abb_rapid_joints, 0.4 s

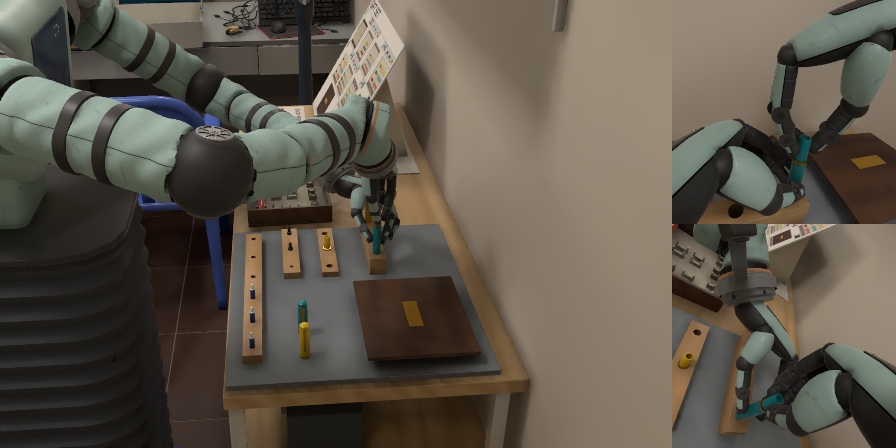R joints 74 44 -72 85 97 -54 10, 553 -63 109, 0 -2 -100, 53 85 -2, 1, tips 11 32 104, 20 48 105, 5 44 104. L joints 49 27 -55 83 43 -31 93, 551 -56 67, -1 -82 -58, -100 1 0, 7, tips 12 -29 104, 20 -49 105, 6 -49 105. Torso joints 286. Base. Camera 391 -1082 661, 8 87 -48, 100 -9 0
T_ROB_R: MoveAbsJ [74.3,44.0,-71.9,84.6,97.1,-54.4,10.5], vmax, fine, tool0;
T_ROB_R: g_MoveTo 1.3;
T_ROB_R: Set_thumb [11.3,32.2,103.5];
T_ROB_R: Set_index [19.9,48.4,105.2];
T_ROB_R: Set_middle [5.2,43.8,103.9];
T_ROB_L: MoveAbsJ [48.9,26.8,-55.4,82.8,42.8,-30.7,92.7], vmax, fine, tool0;
T_ROB_L: g_MoveTo 6.8;
T_ROB_L: Set_thumb [12.4,-29.4,103.7];
T_ROB_L: Set_index [20.0,-49.1,105.4];
T_ROB_L: Set_middle [5.5,-48.6,104.6];
Set_torso [285.5];
Set_base [0.0,0.0,0.0];

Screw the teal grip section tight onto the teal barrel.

T_ROB_R: MoveAbsJ [77.7,40.9,-77.6,95.4,67.2,-77.2,93.2], vmax, fine, tool0;
T_ROB_R: g_MoveTo 0.0;
T_ROB_R: Set_thumb [13.7,39.4,101.3];
T_ROB_R: Set_index [19.1,41.3,103.2];
T_ROB_R: Set_middle [5.2,42.0,102.7];
T_ROB_L: MoveAbsJ [48.9,26.7,-55.4,82.7,42.8,-30.6,92.7], vmax, fine, tool0;
T_ROB_L: g_MoveTo 0.0;
T_ROB_L: Set_thumb [13.6,-38.4,101.2];
T_ROB_L: Set_index [18.8,-43.2,103.5];
T_ROB_L: Set_middle [4.6,-43.6,102.7];
